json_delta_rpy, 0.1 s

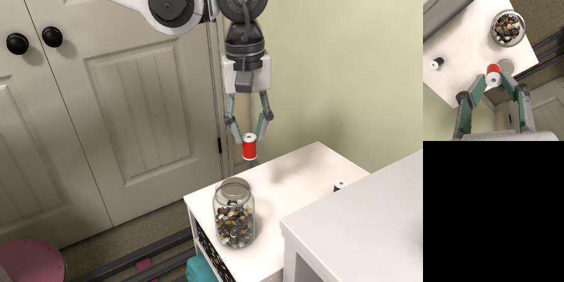R 729 -421 194, 0 0 -100, -92 40 0, 27. Camera 467 -852 509, 33 78 -54, 89 -45 -10

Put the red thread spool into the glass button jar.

{"arm": {"position": {"x": -15.3, "y": -9.7, "z": -0.1}, "rotation": {"roll": 0.0, "pitch": -0.1, "yaw": 2.2}, "grip": 0.14}}
